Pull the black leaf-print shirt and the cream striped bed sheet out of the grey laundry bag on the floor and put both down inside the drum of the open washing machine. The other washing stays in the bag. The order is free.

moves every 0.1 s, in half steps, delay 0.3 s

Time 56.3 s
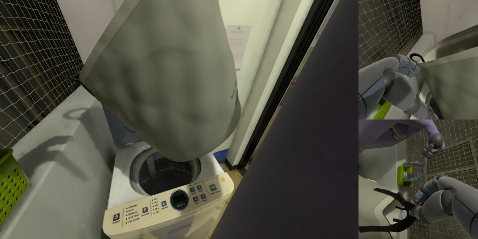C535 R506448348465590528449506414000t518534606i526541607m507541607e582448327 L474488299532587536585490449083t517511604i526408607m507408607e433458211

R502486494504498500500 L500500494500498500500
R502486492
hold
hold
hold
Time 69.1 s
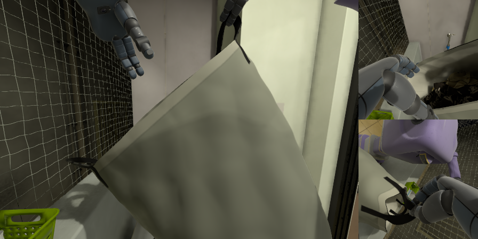C507 R526447325452578540472530409000t519534606i526541607m507541607e600450306 L478477312544588516545494411083t517511604i526408607m507408607e421460228

R488472456498498496500 L476502508504524504500
R490474458 L478506508502522502500e500514504
R490474460500498498500 L482508506502522502500
R492476464500500498500 L484508504504520502500
R492478468500500498500 L486508504504516502500
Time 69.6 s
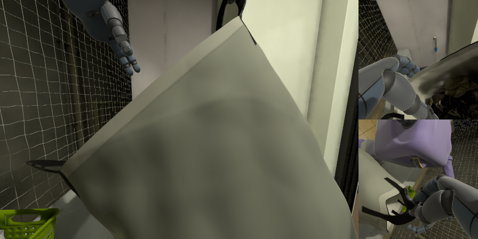C507 R523443316453580537474528408000t519534606i526541607m507541607e598447305 L473476316545589509526497403083t517511604i526408607m507408607e420463228

R494480472 L486508502502512502500
R496482476502498498500 L490508500500510502500
R498484482 L494504498500508502500
R500486486500500498500 L496500498
R500486488 L498498496502502500500
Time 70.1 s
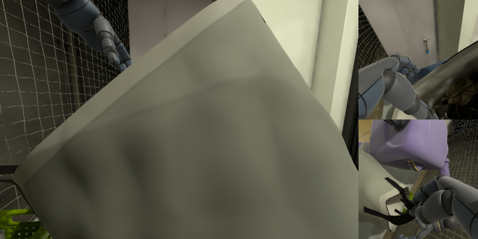C507 R521440308454581537474528407000t519534606i526541607m507541607e596443304 L468480319544590503508499400083t517511604i526408607m507408607e420468230

hold
hold
hold
hold
hold
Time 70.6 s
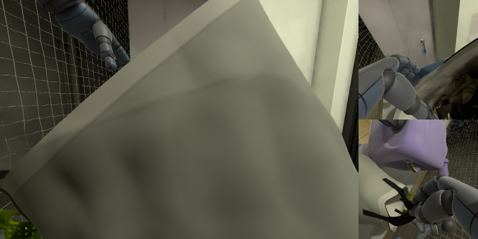C507 R520439306455582537474527407000t519534606i526541607m507541607e596442303 L467480319544590502505500400083t517511604i526408607m507408607e420468230

hold
hold
hold
hold
hold
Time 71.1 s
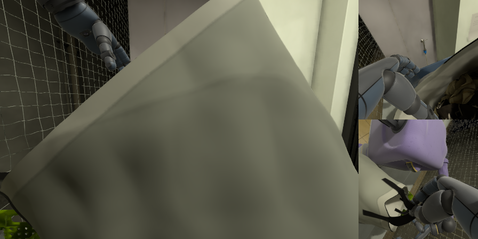C507 R520439306455582536474527407000t519534606i526541607m507541607e596442303 L467480319544590502505500400083t517511604i526408607m507408607e420468230

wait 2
L506506492502502500500
L512520492502506500500
L522538490504510498500
L530550490508514498500
L534558488508514498500
L534556488508514498500
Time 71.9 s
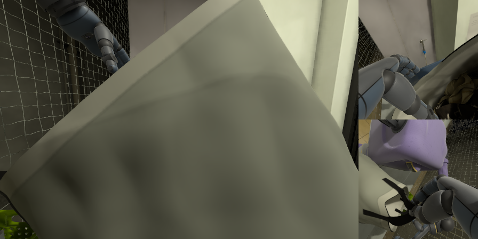C507 R520439306455582536474527407000t519534606i526541607m507541607e596442304 L469483319544590502503501400083t517511604i526408607m507408607e420470230

L526544490506510498500e498530500
L518528492504508498500
L508510492
hold
hold
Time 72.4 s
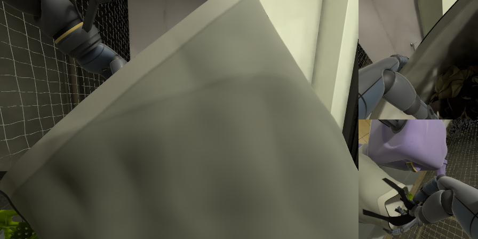C507 R520439306455582536474527407000t519534606i526541607m507541607e596442304 L477497318546589502492507401083t517511604i526408607m507408607e418480230

hold
hold
L496484496500500504500
L490466498500502508500
L482438498500506512500
L476418498498508518500
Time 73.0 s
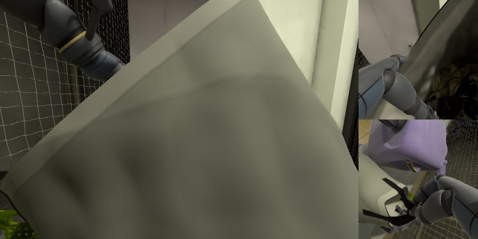C507 R520439306455582536474527407000t519534606i526541607m507541607e596443304 L478499317546589502490508401083t517511604i526408607m507408607e418482230

L474410496496508522500
L476414492496508522500t500495501i500506500m500506500e538424504
L482432474498510518500t500494501i500502500m500501500
L490454456498512514500t500486503i500510501m500505501
L500484444496512510500t500493501i500505500m500505500
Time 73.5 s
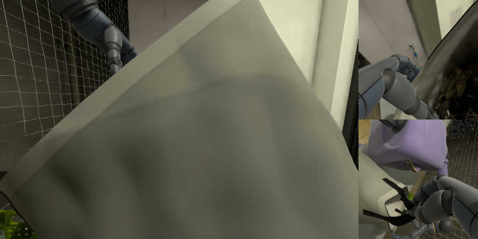C507 R520439306455582536474527407000t519534606i526541607m507541607e596443304 L472481318532595498483503401083t517511604i526408607m507408607e424469232

L508508442496512506500t500495500
L516534460498512502500i500503499m500503499
L524554482502512498500i500504500m500504500
L530566496502512494500t500490500i500509500m500505500
L530570502502510494500t499500500i500503500m500503500e500546512
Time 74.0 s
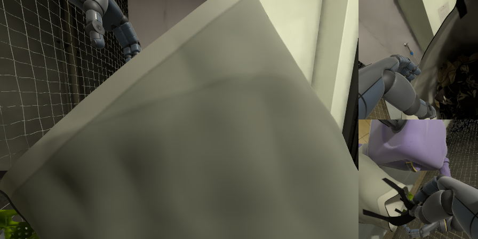C507 R520439306455582537474527407000t519534606i526541607m507541607e596442304 L472477307522597492471499404067t517499606i526417607m507417607e420463228

L530570506504510494500t500502500e502544510
L530566508504508492500
L530558512504506492500i500499500m500499500
L530554514504504494500
L528548516504502494500
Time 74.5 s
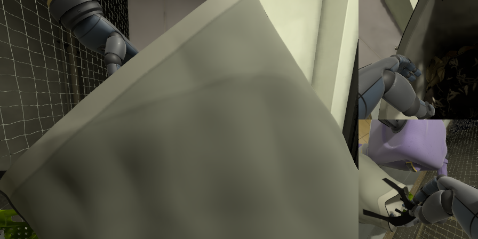C507 R520439307455582536474527407000t519534606i526541607m507541607e596442303 L479494308526596492463502407061t517498606i526421607m507421607e419472230

L528542514504502494500
L520532508504502496500
L514520502502502498500
L506508498
hold
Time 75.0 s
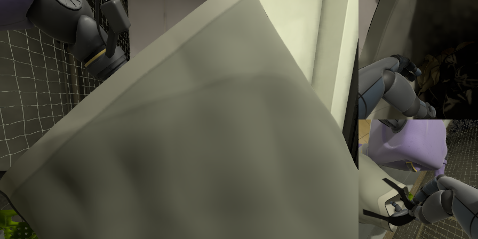C507 R520439307455582536474527407000t519534606i526541607m507541607e596442303 L488508314531595494460508409064t517499606i526420607m507420607e424484234

hold
L504504498502500498500t500501500i500498500m500498500e502498500
L510514502504502498500e508496506
L516530506504502498500t500501500i500499500m500499500e512496508
L524542510506504498500e516502508
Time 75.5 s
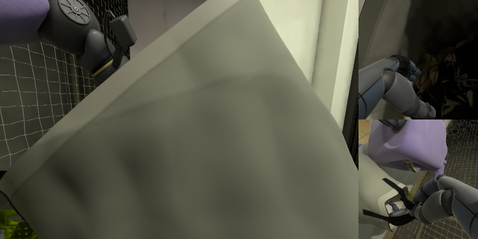C507 R520439306455582537474527407000t519534606i526541607m507541607e596442303 L489510314532595494460508409064t517500606i526420607m507420607e425485234

L526548512508504498500e520516510
L524550512506502498500e526528514
L520546508504500498500
L518542502
R502490492 L514540498
